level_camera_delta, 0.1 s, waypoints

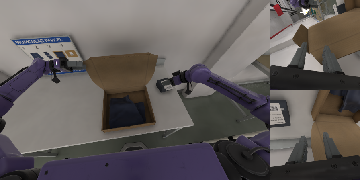R 218 474 407, -45 79 41, -79 -14 -60, 40. L -318 355 435, 98 11 17, -18 84 52, 40. Base. Head -6 54. Camera 741, 0 81 58, 100 0 0

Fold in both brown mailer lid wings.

R492481554519470516500 L473522504530498524500 E499500
